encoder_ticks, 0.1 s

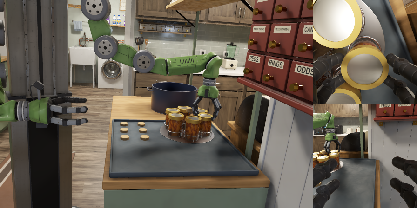R joints 4 -38 52 74 118 -92 25, 445 33 234, 31 95 0, 95 -31 0, 81, tips 18 -48 147, 18 48 146, -18 48 146, -18 -49 146. L joints 58 17 45 39 138 123 -67, 367 655 114, 0 0 -100, 83 56 0, 61, tips 19 38 146, 18 -39 147, -18 -38 147, -18 37 146. Torso joints 822. Base. Camera 1211 -228 485, -79 55 -27, 56 83 7
2099,1617,2637,2894,3393,1007,2328,81,18,-48,147,18,48,146,-18,48,146,-18,-49,146,2712,2237,2558,2487,3614,3444,1287,61,19,38,146,18,-39,147,-18,-38,147,-18,37,146,822,0,0,2048

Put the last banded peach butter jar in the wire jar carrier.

2098,1617,2637,2894,3393,1007,2328,81,18,-49,147,18,49,146,-18,48,146,-18,-49,146,2712,2239,2557,2485,3614,3444,1287,66,19,43,146,18,-43,147,-18,-42,147,-18,42,146,822,0,0,2048
